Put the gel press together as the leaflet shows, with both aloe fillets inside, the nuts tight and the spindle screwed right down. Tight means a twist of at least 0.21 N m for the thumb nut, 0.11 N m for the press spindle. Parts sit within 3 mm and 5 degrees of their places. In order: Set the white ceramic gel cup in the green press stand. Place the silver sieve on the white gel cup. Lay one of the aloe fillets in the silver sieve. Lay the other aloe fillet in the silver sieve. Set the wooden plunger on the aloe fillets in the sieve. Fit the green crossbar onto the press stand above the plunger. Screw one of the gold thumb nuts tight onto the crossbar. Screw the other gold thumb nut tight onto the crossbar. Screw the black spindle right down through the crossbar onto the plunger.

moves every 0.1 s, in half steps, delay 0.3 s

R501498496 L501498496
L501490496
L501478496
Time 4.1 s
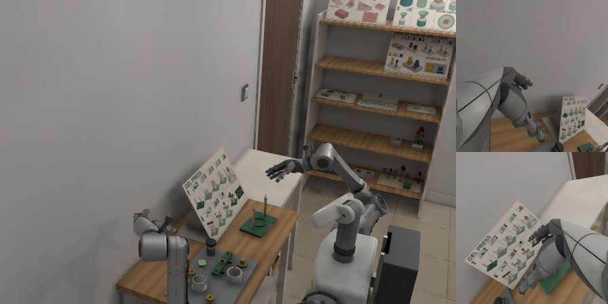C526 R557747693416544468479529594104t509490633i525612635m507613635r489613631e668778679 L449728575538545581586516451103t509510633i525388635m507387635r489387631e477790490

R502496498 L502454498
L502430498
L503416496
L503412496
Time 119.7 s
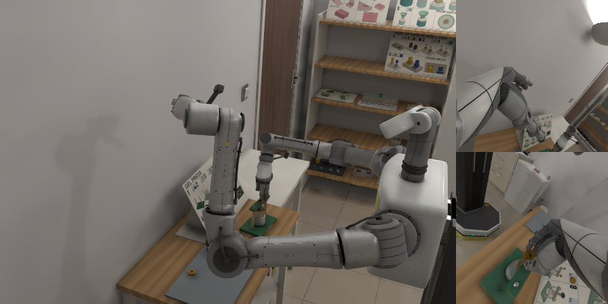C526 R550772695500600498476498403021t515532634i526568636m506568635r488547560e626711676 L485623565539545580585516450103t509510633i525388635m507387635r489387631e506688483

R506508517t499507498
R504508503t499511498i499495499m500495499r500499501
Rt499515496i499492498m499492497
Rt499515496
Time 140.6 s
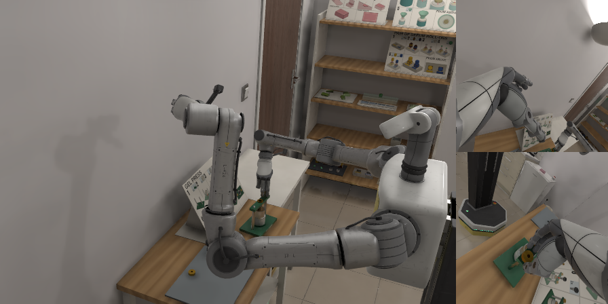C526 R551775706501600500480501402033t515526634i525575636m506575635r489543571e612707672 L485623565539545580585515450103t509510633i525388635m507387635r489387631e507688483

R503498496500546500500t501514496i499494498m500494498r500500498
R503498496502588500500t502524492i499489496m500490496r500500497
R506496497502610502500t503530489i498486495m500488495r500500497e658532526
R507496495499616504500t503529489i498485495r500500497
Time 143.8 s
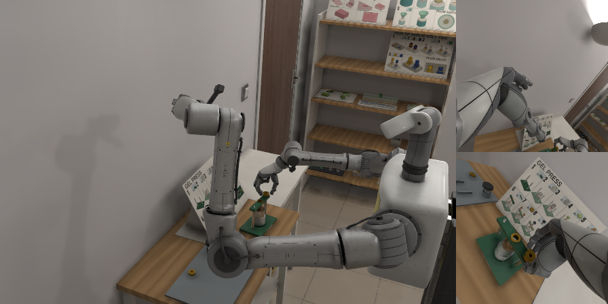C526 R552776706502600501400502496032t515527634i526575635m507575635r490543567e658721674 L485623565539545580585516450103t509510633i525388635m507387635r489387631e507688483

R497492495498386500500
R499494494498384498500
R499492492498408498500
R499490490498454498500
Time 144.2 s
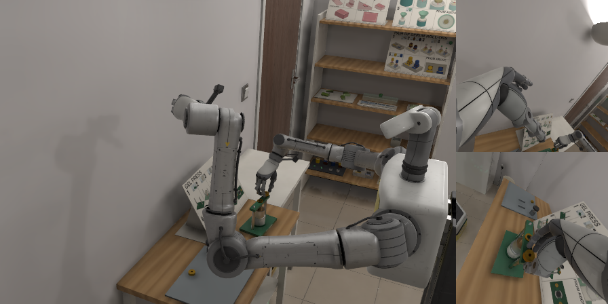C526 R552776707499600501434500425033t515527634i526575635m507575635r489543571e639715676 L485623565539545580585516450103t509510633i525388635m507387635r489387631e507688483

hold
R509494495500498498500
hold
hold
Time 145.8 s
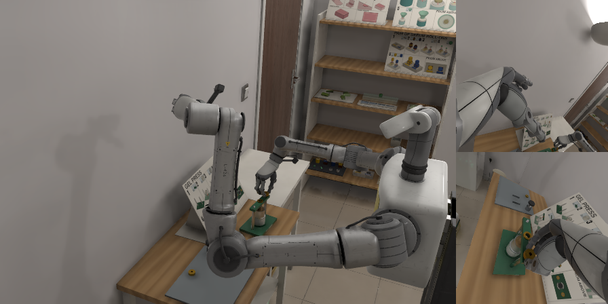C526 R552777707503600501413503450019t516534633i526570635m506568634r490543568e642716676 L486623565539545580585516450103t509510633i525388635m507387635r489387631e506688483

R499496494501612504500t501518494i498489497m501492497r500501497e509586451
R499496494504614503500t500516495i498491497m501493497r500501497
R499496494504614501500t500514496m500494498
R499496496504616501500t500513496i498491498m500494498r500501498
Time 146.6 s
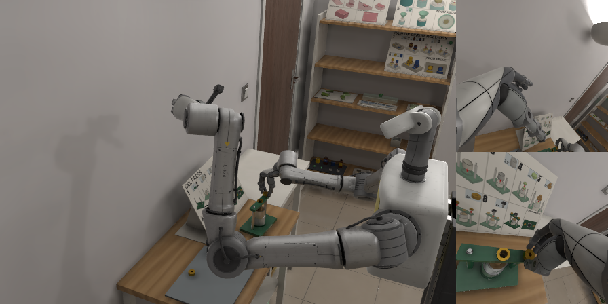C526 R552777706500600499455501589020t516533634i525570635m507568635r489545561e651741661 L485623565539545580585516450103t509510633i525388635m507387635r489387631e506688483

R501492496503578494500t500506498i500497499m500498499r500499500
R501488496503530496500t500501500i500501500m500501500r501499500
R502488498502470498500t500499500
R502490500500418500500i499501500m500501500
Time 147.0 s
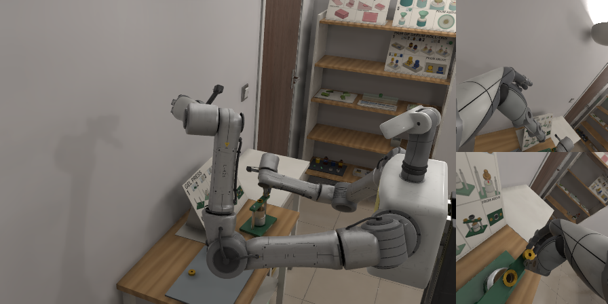C526 R552777706499600499532501595020t516532634i526570635m507568635r489547560e628747651 L485623564539545580585516450103t509510633i525388635m507387635r489387631e507688483

R504494499500392500500t500499500i499501500e609488543
R504498499500384500500t500498500i500503500m500502500
R502500498498384500500t499496500i500504500m500504500
R500498498498384502500e592442553
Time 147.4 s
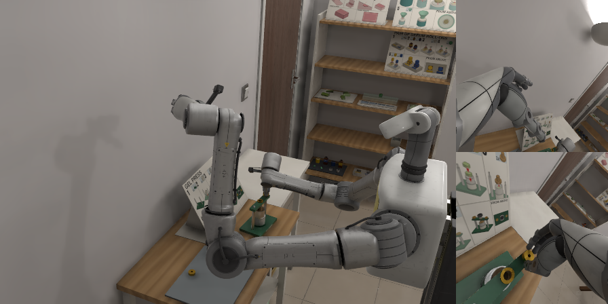C526 R552775706501600500502500600024t515531634i525571635m507570635r490546560e631747652 L485623564539545580585516450103t509510633i525388635m507387635r489387631e506688483

R500496498497384504500r500499502
R502496498497384504500m500501500r500499506
R504496499495386503500m500501500r500499506
R504494501496390501500r500499506e482424544
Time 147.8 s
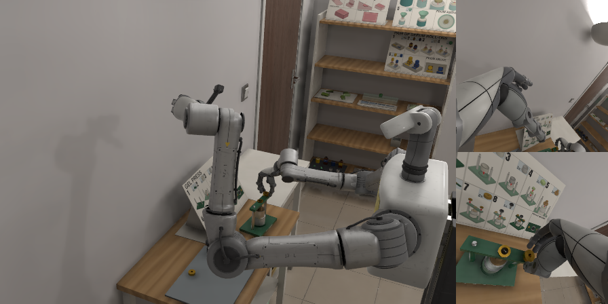C526 R552776706502600501427501568031t515527634i525575635m507574635r490546560e653739663 L485623565539545580585516450103t509510633i525388635m507387635r489387631e507688483

R502494500498390502500r500499505
R498494500496388501500r500499504
R498492498496386501500r500500503
R499492496496384501500
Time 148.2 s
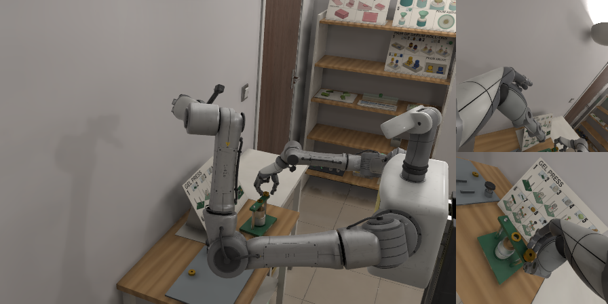C526 R553776706503600501400503494032t515527634i525575635m507575635r490544567e658722674 L486623565539545580585516450103t509510633i525388635m507387635r489387631e507688483

R499494494496384501500
R499494494498384500500
R499492492498416498500
R499488492499462496500
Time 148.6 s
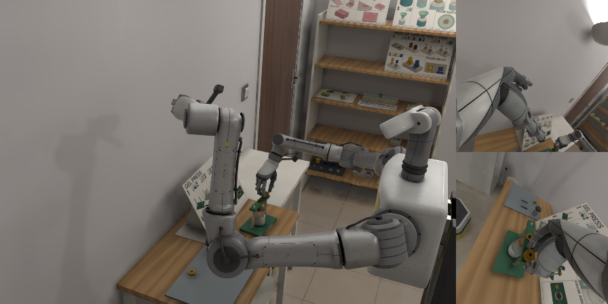C526 R552776707500600501437501422032t515527634i525575635m507575635r490544571e638715676 L485623565539545580585516450103t509510633i525388635m507387635r489387631e507688483

R505492493
hold
hold
R501498494500500500500
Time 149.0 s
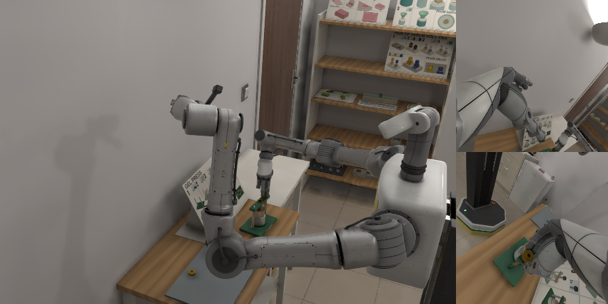C526 R552776707500600500480500402032t515527634i525575635m507575635r490544571e613708672 L485623565539545580585515450103t509510633i525388635m507387635r489387631e506688483

R499498494
Rt500501500i500498500m500498500
R501500494t501504500i500496500m500496500
R503504494500500502500i500496500m500496500
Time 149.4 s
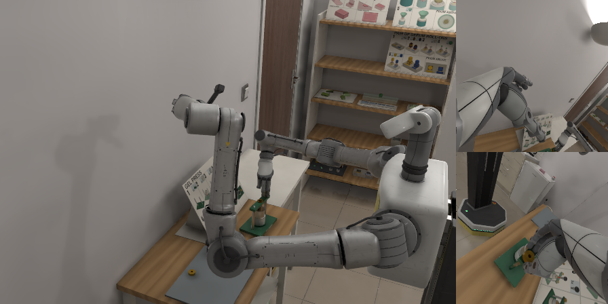C526 R552776707501600500480500402032t515527634i525575635m507575635r490544571e613708672 L485623565539545580585516450103t509510633i525388635m507387635r489387631e507688483

R503502494500502502500t501504500i500495500m500496500
R503500494502516502500t500504499i500498499m500498499
R503498496502556500500t501518495i499492498m500493497r500500498
R505498497500594500500t503531488i498486495m499487494r500500497
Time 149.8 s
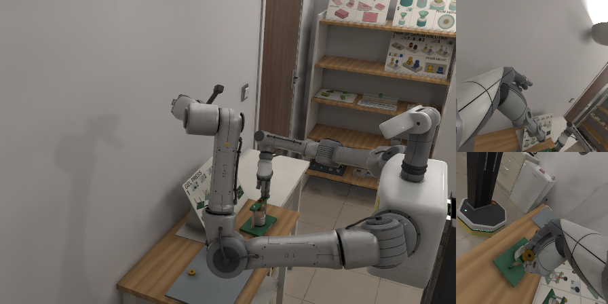C526 R552777707500600500480500402026t515529634i525571635m507571635r490544571e612708671 L485623565539545580585516450103t509510633i525388635m507387635r489387631e506688483

R506496497500612502500t504536484i498483494m499485493
R505496495500614502500t503534485m499488495r500500497e641528505
R503496492499614504500t503533486i497482494m500487495r500500497
R501496490499612504500t503530488i497483494m500488495r500500497e596528489
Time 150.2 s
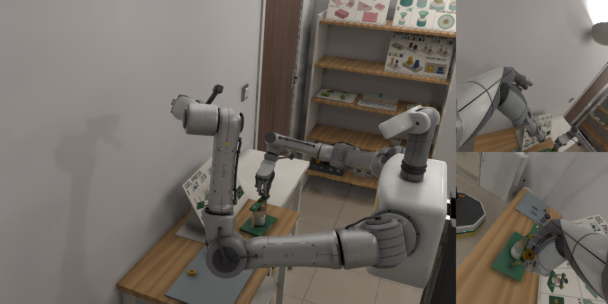C526 R552777707501600501438502422019t516533633i525569635m506566633r490544569e628714675 L485623565539545580585515450103t509510633i525388635m507387635r489387631e506688483

R499496490499608504500t502527490i497484495m500490496r500500497e565558469
R499496492499608504500t501521493i498489497m500493497r500501497e534578456
R499496492501612504500t501517495i499491498m500494498r500501497e503586448
R499496492502614502500t500514496i499492498m500496499r500501497e470588443
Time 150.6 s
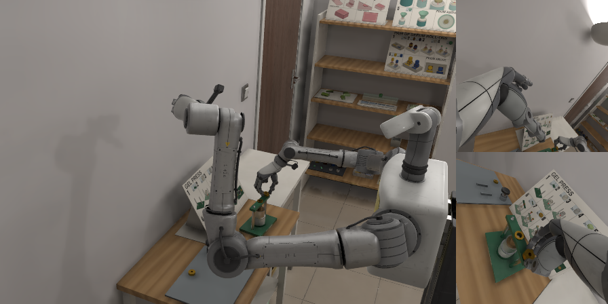C526 R552777707502600500400502492019t516533633i526569635m506566634r490544565e654719675 L485623565539545580585516450103t509510633i525388635m507387635r489387631e506688483

R497498492502616500500t500512497m500496499
R497498494502616498500t500511497i499493498m500497499r499501498
R497498494502616498500t500511497
R497498494502614498500t500512497r499501499
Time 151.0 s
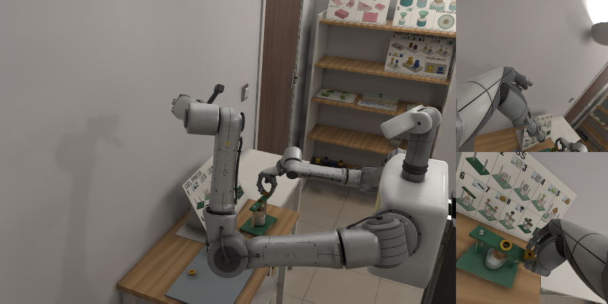C526 R552777707500600499425501566020t516532634i526570635m506567634r490545562e657735665 L485623565539545580585516450103t509510633i525388635m507387635r489387631e506688483

R497498494502614498500t500514496i498493498m500496498r500501500e369516456
R497496495503608496500t500511497i499494498
R497492495503570496500t500504499i500498499m500499499
R497488495501518496500t500499500i501500500m500501500r500499500
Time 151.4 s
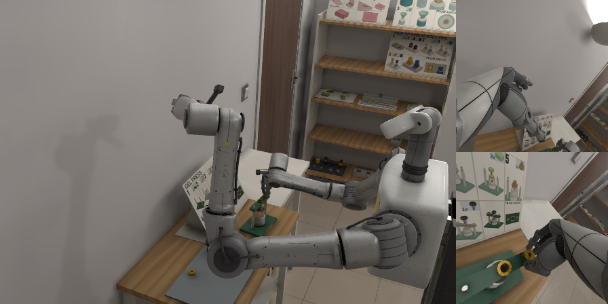C526 R552777706498600499499501600020t516532634i526569635m506567634r489546560e638747654 L485623565539545580585516450103t509510633i525388635m507387635r489387631e506688483

R498490498500458498500i500501500
R502492498502412500500m500499500e590496537
R504494499502390500500t500499500i500501500m500499500e617486547
R502496498500384502500t499497500i500503500m500502500
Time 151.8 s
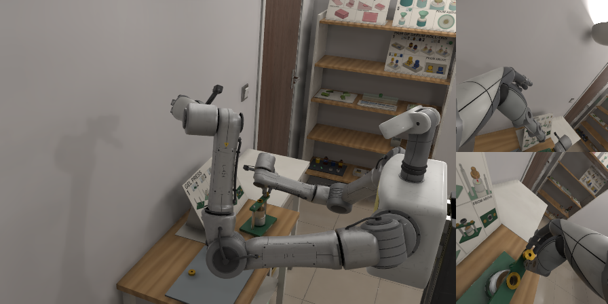C526 R552776706500600500534501594023t515531634i526570635m506570635r489546560e623748648 L485623565539545580585515450103t509510633i525388635m507387635r489387631e506688483

R500498498498384502500t499496500i500504500m500503500
R500498498498384502500t500497500i500503500m500503499
R502496498500384502500i500502500m500502500r500500501
R502494498497386504500m501502500r500499505
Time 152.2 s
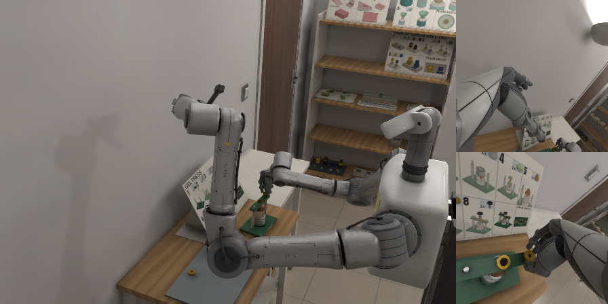C526 R552776706501600500457500590026t515529634i526572635m506571635r489546560e644745657 L486623564539545580585516450103t509510633i525388635m507387635r489387631e507688483

R504494499497388504500m501502501r500498508
R504494501497390504500r501498507
R502494500498390502500t500499500r500499506
R500492500498388502500
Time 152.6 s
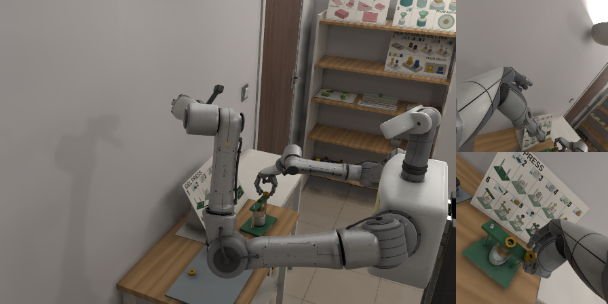C526 R552776706502600501404501529031t515527634i526575635m506574635r489545563e658731668 L485623565539545580585516450103t509510633i525388635m507387635r489387631e506688483

R498492498496386501500
R499494496496384501500r500500501
R497494495498384500500
R499494494498388498500
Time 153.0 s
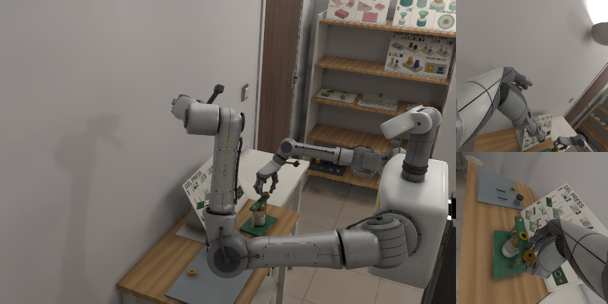C526 R552776707500600502413501451032t515526634i526575635m507575635r489543570e650718676 L485623565539545580585516450103t509510633i525388635m507387635r489387631e507688483

R501490492498424498500
R501488490
Ri499500500
hold
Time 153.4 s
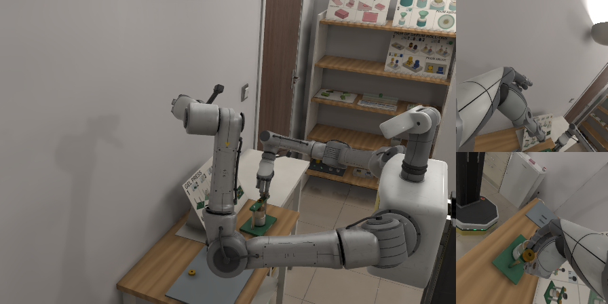C526 R551777707498600500474499403033t515526634i526575635m507575635r489543571e619711673 L485623565539545580585516450103t509510633i525388635m507387635r489387631e506688483

hold
hold
R501502494t500502500i500498500m500497500
R503504494502500498500t501503500i500496500m500495500
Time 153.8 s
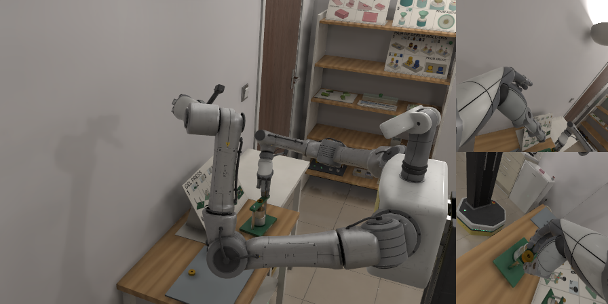C526 R552776707499600500480500402033t515526634i525575635m507575635r489543571e613708672 L486623565539545580585516450103t509510633i525388635m507387635r489387631e506688483

R505502495i500496500
R505498495500508500500t500503500i500496500m500496500
R505498497500548500500t500503500i500497500
R505500497502588500500t500502500i500499500
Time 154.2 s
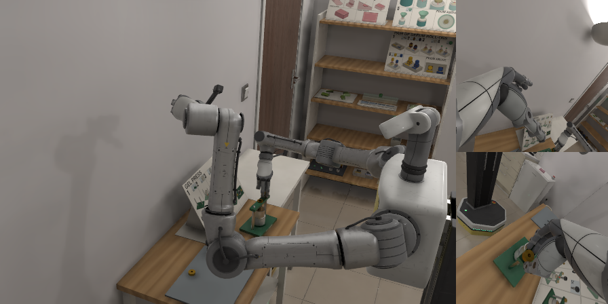C526 R551777706500600500480501402028t515528634i525572635m507571635r489543571e612709671 L485623565539545580585515450103t509510633i525388635m507387635r489387631e506688483

R506498497502610500500t501515496i499493498m500493497r500500498
R506494497500616502500t503528490i498487495m499487494r500500497
R505494497499614504500t503532487i498484494m499484492r500500497
R503496496501610504500t503529489i498484495m499483493r500500497
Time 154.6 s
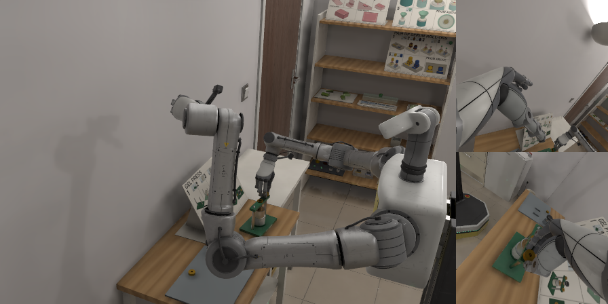C526 R552777707502600501441502419024t515529634i525570635m507569635r489543571e627714674 L485623565539545580585515450103t509510633i525388635m507387635r489387631e506688483

R501496494501612504500t502526490m500484493r500500497e572550474
R501494492501614504500t502524491i498485495m500486494r500500497e542574457
R501496494503614505500t501521493i498489496m499489495r500501497e507588447
R501496494504614503500t501516495i498491497m499491496r500501497
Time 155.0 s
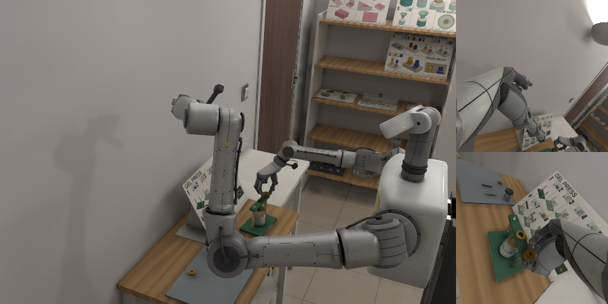C526 R552777707503600500401503487019t516533633i526569635m507568635r489543567e653719675 L485623565539545580585515450103t509510633i525388635m507387635r489387631e507688483

R499494494504616501500t500513496i498493498m499493497r500501497
R499496496504616501500t500511497i499493498m500493498r500501497
R499496496504616499500t500510497
R501496496502616498500t500513497i499492498m500492497r500501499
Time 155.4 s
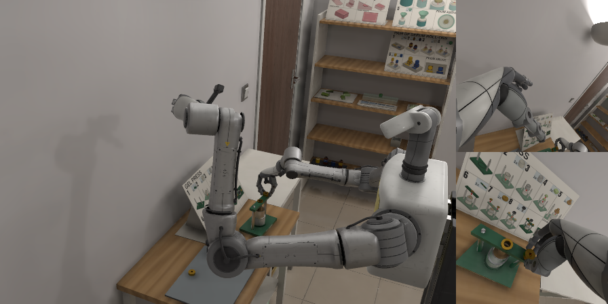C526 R552777706501600499424501565020t516533633i526569635m506568635r489544563e657735665 L485623565539545580585516450103t509510633i525388635m507387635r489387631e506688483

R501496496502616498500t500513497i498492498r500502499
R501496496503610496500t500511497i498494498m500494497r500501499e370498462
R499492494503572496500t500505499i500498500m500498500r500499500
R501488496503524496500t500500499i501501500m500501501
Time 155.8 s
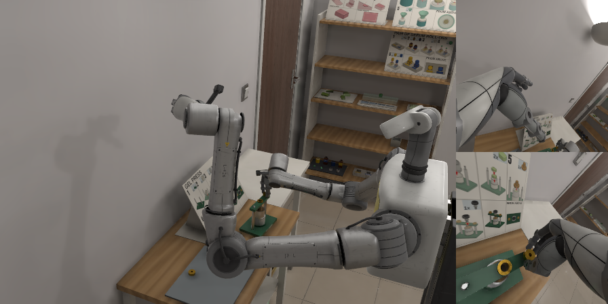C526 R552777706499600499497501600020t515532634i526568635m506567635r489546561e639748654 L485623565539545580585516450103t509510633i525388635m507387635r489387631e506688483

R502488498500466498500t500499500
R502490498500420498500i500501499m500500499
R502494498500396500500t500499500m500501499e607490543
R502498498500388502500t500498500i500503500m500503499
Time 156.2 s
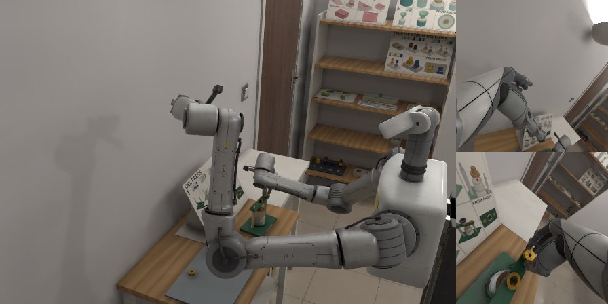C526 R552777706500600500534500594023t515531634i527570635m506569636r489545561e623748648 L485623565539545580585515450103t509510633i525388635m507387635r489387631e506688483

R502498498498388502500t499496499i500504500m500504499
R500498498498388502500t500498500m500503500r500500501
R500496498498388502500t500499500m500503500r500499504
R503494496497390504500t500499501i499501501r500499506
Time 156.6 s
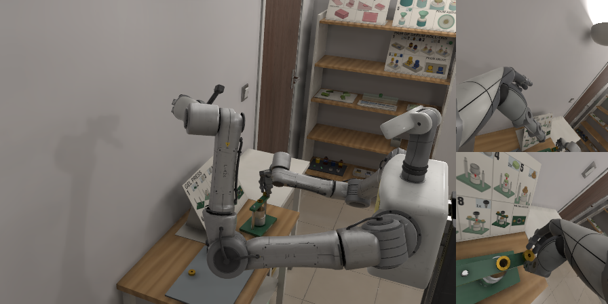C526 R552776706501600501462500592026t515529634i527572635m506571635r489545561e642746656 L486623564539545580585516450103t509510633i525388635m507387635r489387631e507688483

R504494499497390504500r500499506
R502494500497390504500r500499506
R502494502496390501500
R500494500496390501500r500500503
